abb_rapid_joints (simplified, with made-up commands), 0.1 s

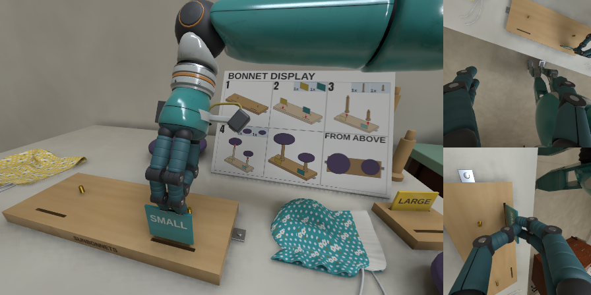R joints 86 22 -64 78 100 -93 -94, 389 63 103, -42 15 -90, -87 21 44, 0, tips 0 -1 142, 12 4 145, -12 4 145. L joints 10 132 18 111 -47 85 -59, 351 344 353, 0 0 -100, 1 -100 0, 126, tips 0 75 145, 12 -74 147, -12 -74 147. Torso joints 461. Base. Head 0 23. Camera 199 0 263, 92 0 -39, 0 -100 0
T_ROB_R: MoveAbsJ [86.2,22.4,-64.2,78.1,99.6,-93.1,-94.0], v10, fine, tool0;
T_ROB_R: g_MoveTo 0.0;
T_ROB_R: Set_thumb [0.0,-1.0,141.9];
T_ROB_R: Set_index [11.5,4.5,145.0];
T_ROB_R: Set_middle [-11.5,4.4,145.1];
T_ROB_L: MoveAbsJ [10.1,131.6,18.0,111.0,-47.5,85.4,-59.2], v10, fine, tool0;
T_ROB_L: g_MoveTo 126.1;
T_ROB_L: Set_thumb [0.0,75.1,145.4];
T_ROB_L: Set_index [11.5,-74.1,146.5];
T_ROB_L: Set_middle [-11.5,-74.1,146.5];
Set_torso [460.8];
Set_base [0.0,0.0,0.0];
Set_head [0.1,23.3];

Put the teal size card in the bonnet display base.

T_ROB_R: MoveAbsJ [86.1,21.8,-64.7,77.2,99.1,-93.2,-94.7], v40, fine, tool0;
T_ROB_R: Set_thumb [0.0,14.3,132.4];
T_ROB_R: Set_index [11.5,-10.4,137.5];
T_ROB_R: Set_middle [-11.5,-10.4,137.4];
